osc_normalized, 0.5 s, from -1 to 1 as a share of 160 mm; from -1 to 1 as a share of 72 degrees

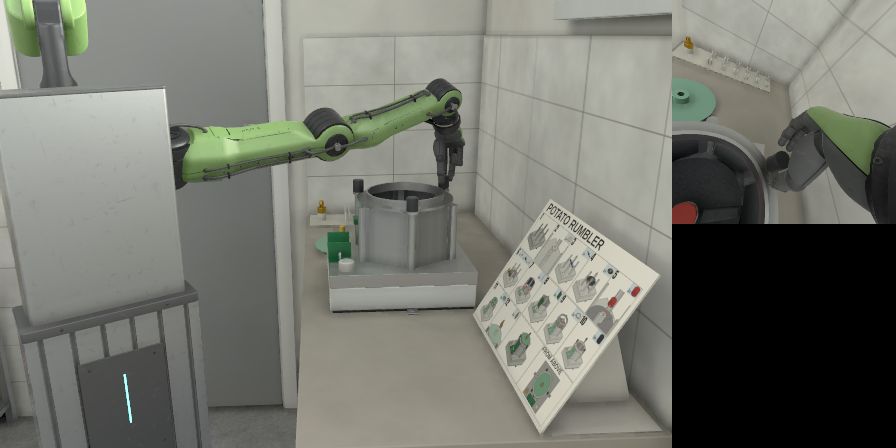R 32 -848 1018, -6 5 -100, 56 -83 -8, 43, tips 15 18 124, 24 75 125, 6 75 125, -10 40 66. Base. Camera -1066 170 1360, 81 -51 -30, -54 -84 -2

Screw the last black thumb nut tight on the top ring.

[0.170, -0.102, -0.019, -0.035, -0.001, -0.017, 0.12, 0.000, 0.000, 0.000, 0.000, 0.000, 0.000, 0.000, 0.000, 0.000, 0.000, 0.000, 0.000, 0.000, 0.000, 0.000]
